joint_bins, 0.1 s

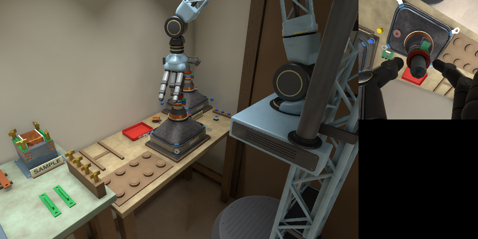R joints 6 14 32 127 -11 42 -85, 502 179 266, 0 -1 -100, -47 88 0, 58, tips 0 -41 176, 30 122 159, 0 40 179, -30 125 157. Torso joints 478. Camera -208 834 646, 64 -60 -48, -69 -73 -1

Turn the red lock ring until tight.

128 128 128 128 128 128 128 90 128 131 128 128 128 128 128 124 127 128 128 128 128
